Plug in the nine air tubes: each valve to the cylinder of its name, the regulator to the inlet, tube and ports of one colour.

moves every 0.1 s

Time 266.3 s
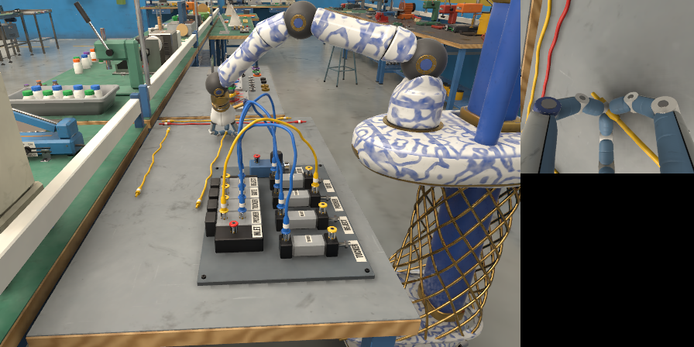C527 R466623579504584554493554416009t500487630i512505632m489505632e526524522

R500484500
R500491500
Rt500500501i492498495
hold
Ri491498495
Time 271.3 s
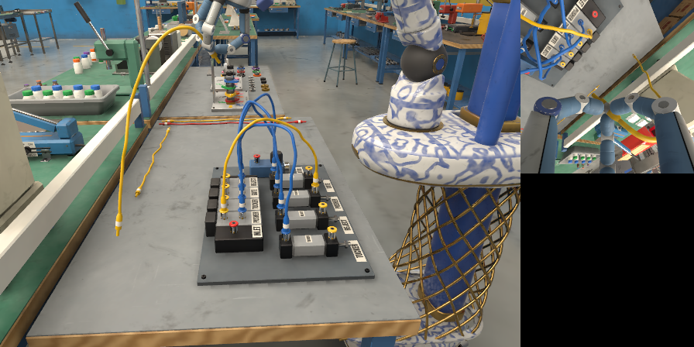C527 R474530433464593496411464472010t500486632i511506632m489507632e564476480

R512505454495505504500
R511505458495504503500
R510505465496503503500
R509505471497502502500
R506504478497502501500
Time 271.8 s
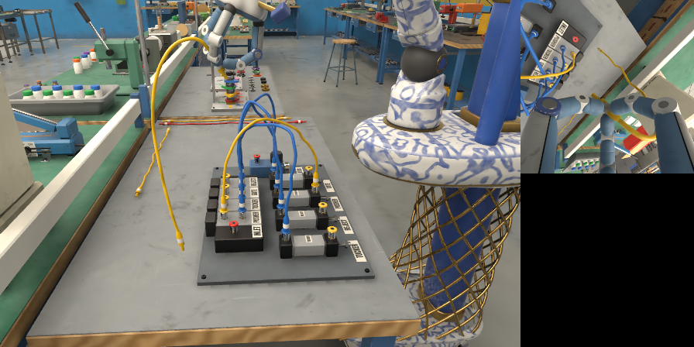C527 R478533413459591493411459481010t500486632i511506632m489507632e565478472

R504502484498501501500
R503501491
hold
hold
hold
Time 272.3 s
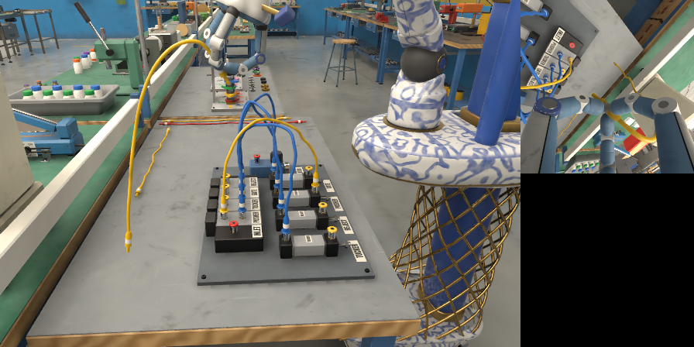C527 R479533410459591492411458482010t500486632i511506632m489507632e565479470

hold
hold
hold
hold
hold
